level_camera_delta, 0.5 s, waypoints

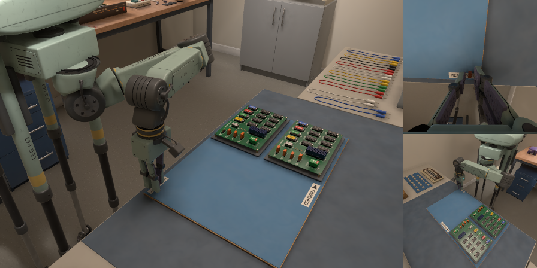R -111 545 588, 0 100 0, -54 0 -84, 18. Base. Camera 585, 0 56 83, 100 -1 0

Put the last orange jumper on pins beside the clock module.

R500506500500500500482 B500500500
